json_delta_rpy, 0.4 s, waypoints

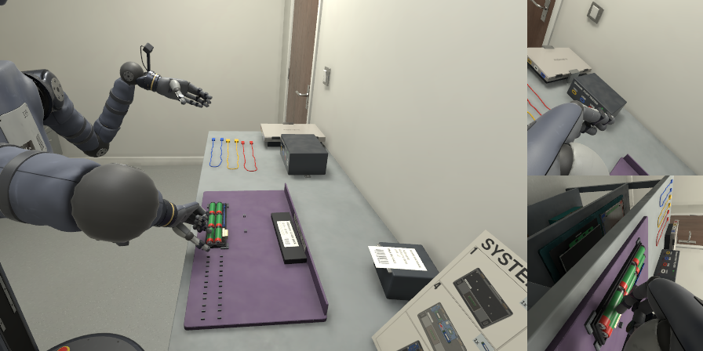R 477 -33 44, 70 -17 -69, 12 99 -11, 46, tips 15 5 124, 12 87 125, 6 44 74, -10 40 66, -21 39 59. L 480 340 328, 60 -69 -41, -73 -68 7, 96, tips 15 12 123, 21 -106 124, 4 -106 125, -13 -107 122, -28 -104 102. Camera 459 -713 566, 22 87 -44, 97 -22 4

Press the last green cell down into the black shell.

{"right": {"position": {"x": 0.6, "y": -2.4, "z": -6.3}, "rotation": {"roll": -1.2, "pitch": 1.3, "yaw": -0.2}, "grip": 0.53, "thumb": {"thumb_x": 0.0, "thumb_y": -3.0, "thumb_z": 0.0}, "index": {"index_x": 6.0, "index_y": 7.0, "index_z": 0.4}, "middle": {"middle_x": 0.0, "middle_y": -0.1, "middle_z": -0.7}, "ring": {"ring_x": 0.0, "ring_y": 0.0, "ring_z": -0.5}, "little": {"little_x": 0.3, "little_y": 0.0, "little_z": 0.0}}, "left": {"position": {"x": 2.6, "y": 0.4, "z": -1.1}, "rotation": {"roll": 0.0, "pitch": 0.1, "yaw": 0.0}}}
